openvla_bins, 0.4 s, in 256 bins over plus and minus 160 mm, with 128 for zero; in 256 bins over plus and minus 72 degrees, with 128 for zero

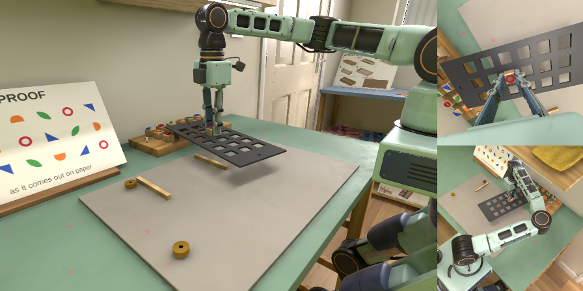R -16 -52 725, 0 93 36, 60 29 -75, 25. Base. Camera 301, 0 -93 -36

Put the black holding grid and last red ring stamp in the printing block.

112 116 159 128 156 139 26 128 128 128
